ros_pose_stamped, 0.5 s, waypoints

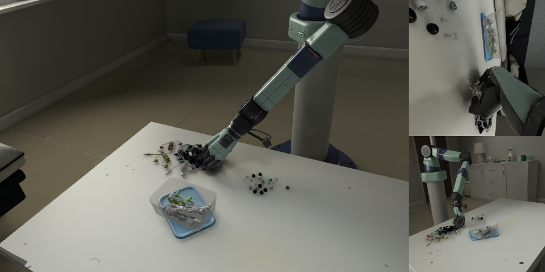R 546 241 1, 38 -44 -81, 75 66 0, 15, tips 17 26 106, 17 69 108, 6 43 74, -10 41 66, -21 40 60. Camera 732 1069 684, -17 -81 -55, -96 27 -10
pose: {position: {x: 0.5458, y: 0.2414, z: 0.0008}, orientation: {x: 0.394, y: 0.867, z: -0.126, w: 0.277}}
gripper: {position: 0.0153}
thumb: {thumb_x: 0.0166, thumb_y: 0.0257, thumb_z: 0.1062}
index: {index_x: 0.0172, index_y: 0.0686, index_z: 0.1079}
middle: {middle_x: 0.0058, middle_y: 0.0435, middle_z: 0.0739}
ring: {ring_x: -0.0096, ring_y: 0.0407, ring_z: 0.0656}
little: {little_x: -0.0210, little_y: 0.0395, little_z: 0.0595}

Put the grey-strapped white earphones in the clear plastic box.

pose: {position: {x: 0.5458, y: 0.2416, z: -0.0002}, orientation: {x: 0.394, y: 0.867, z: -0.125, w: 0.278}}
gripper: {position: 0.0076}
thumb: {thumb_x: 0.0176, thumb_y: 0.0309, thumb_z: 0.1063}
index: {index_x: 0.0181, index_y: 0.0617, index_z: 0.1079}
middle: {middle_x: 0.0059, middle_y: 0.0435, middle_z: 0.0743}
ring: {ring_x: -0.0096, ring_y: 0.0397, ring_z: 0.0666}
little: {little_x: -0.0215, little_y: 0.0394, little_z: 0.0598}
